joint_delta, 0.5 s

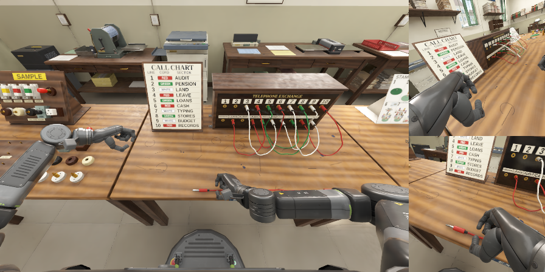R joints 49 50 -96 134 1 -60 113, 306 -48 37, 0 50 -86, 100 2 1, 7, tips 18 31 106, 18 63 108, 6 44 74, -10 40 66, -22 39 60. L joints 18 60 -10 92 112 -61 -34, 455 315 154, 1 -52 -85, -77 54 -34, 7, tips 18 -31 106, 18 -63 108, 7 -43 74, -10 -40 66, -22 -39 59. Torso joints 319. Base. Head 0 46. Camera 82 1 611, 68 0 -73, 0 -100 0

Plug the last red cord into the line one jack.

R487497495494481501508501t500500499i500500500m500500500r500500500l500500500 L500499500499500500498499t500500500i500500500m500500500r500500500l501500500 B500500500
